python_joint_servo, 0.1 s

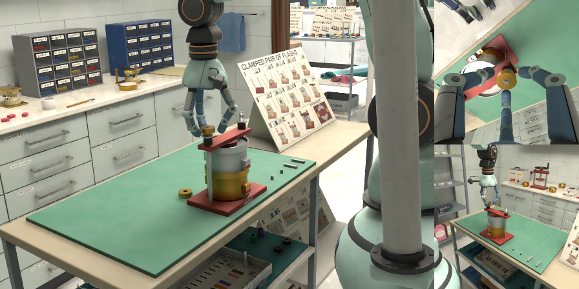R joints -12 3 118 -2 52 -13, 370 76 205, 0 0 -100, 90 44 0, 45, tips 0 -30 146, 26 15 146, -27 15 146. Torso joints 290. Base. Camera -246 839 499, 58 -75 -32, -80 -60 -4
arm.servo_j([-0.204, 0.055, 2.057, -0.031, 0.912, -0.234])
arm.gripper.move(0.045)
arm.move_thumb(0.000, -0.030, 0.146)
arm.move_index(0.026, 0.015, 0.146)
arm.move_middle(-0.027, 0.015, 0.146)
torso.move(0.290)
base.move(0.000, 0.000, 0.000)

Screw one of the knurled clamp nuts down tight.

arm.servo_j([-0.204, 0.055, 2.056, -0.031, 0.911, -0.719])
